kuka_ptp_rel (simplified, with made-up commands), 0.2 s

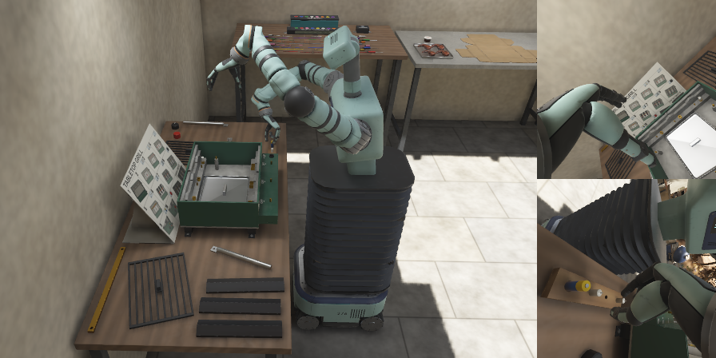R joints 43 78 -49 116 143 -81 -98, 360 -222 82, 24 36 -90, -84 55 0, 12, tips 13 22 104, 13 57 105, 5 37 62. L joints 135 61 -81 87 132 -109 91, 516 127 509, 0 0 -100, -100 0 0, 81, tips 13 10 103, 18 -89 104, 3 -90 105. Torso joints 221. Base. Camera 350 1564 1176, 1 -81 -59, -100 -2 1

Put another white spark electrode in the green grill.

R: PTP_REL {A1 -1.26, A2 -0.22, A3 -0.72, A4 -0.45, A5 -0.30, A6 -1.08, A7 -2.65}
R: GRIP(12.4)
